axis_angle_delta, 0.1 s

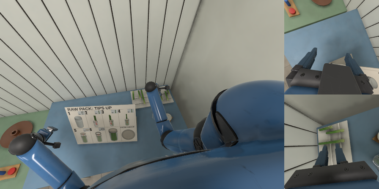R 533 -381 128, 24 -54 -81, -92 13 -37, 26. L 472 390 188, 45 20 -87, 64 -75 16, 94. Base. Camera 98 -30 830, 54 -24 -80, -41 -91 0

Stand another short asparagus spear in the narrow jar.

right position: 4.6 -1.7 -3.0; rotation: 0.92 0.35 -0.16 12.9
left position: 0.0 0.0 0.0
base: 0.0 0.0 0.0
